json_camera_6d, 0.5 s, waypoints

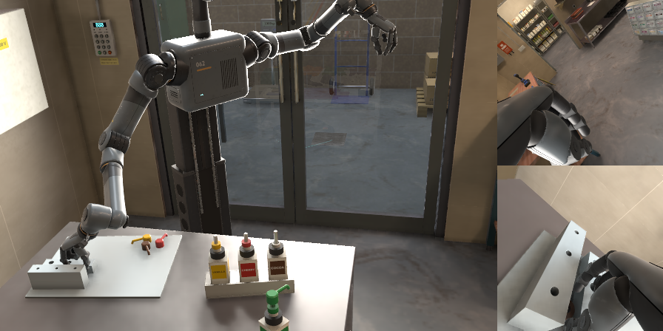R -561 329 1686, 8 88 47, -97 -5 25, 23, tips 16 19 124, 26 73 125, 6 44 75, -13 40 67. L 496 -424 1897, 7 90 44, -87 -16 46, 5, tips 17 -36 124, 24 -57 125, 6 -57 125, -13 -40 67. Base. Camera 1906, -7 -90 -43
{"right": {"position": [-0.561, 0.329, 1.686], "rotation": [-0.246, 0.474, -0.845, -0.966, -0.052, 0.252], "gripper": 0.023, "thumb": [0.016, 0.019, 0.124], "index": [0.026, 0.073, 0.125], "middle": [0.006, 0.044, 0.075], "ring": [-0.013, 0.040, 0.067]}, "left": {"position": [0.496, -0.424, 1.897], "rotation": [-0.485, 0.412, -0.771, -0.872, -0.158, 0.463], "gripper": 0.005, "thumb": [0.017, -0.036, 0.124], "index": [0.024, -0.057, 0.125], "middle": [0.006, -0.057, 0.125], "ring": [-0.013, -0.040, 0.067]}, "base": [0.000, 0.000, 0.000]}

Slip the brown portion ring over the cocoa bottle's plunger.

{"right": {"position": [-0.559, 0.352, 1.697], "rotation": [-0.246, 0.473, -0.846, -0.966, -0.052, 0.252], "gripper": 0.023, "thumb": [0.016, 0.019, 0.124], "index": [0.026, 0.073, 0.125], "middle": [0.006, 0.044, 0.076], "ring": [-0.013, 0.040, 0.067]}, "left": {"position": [0.496, -0.424, 1.897], "rotation": [-0.484, 0.414, -0.771, -0.872, -0.158, 0.463], "gripper": 0.005, "thumb": [0.017, -0.036, 0.124], "index": [0.024, -0.057, 0.125], "middle": [0.006, -0.058, 0.125], "ring": [-0.013, -0.041, 0.067]}, "base": [0.000, 0.000, 0.000]}
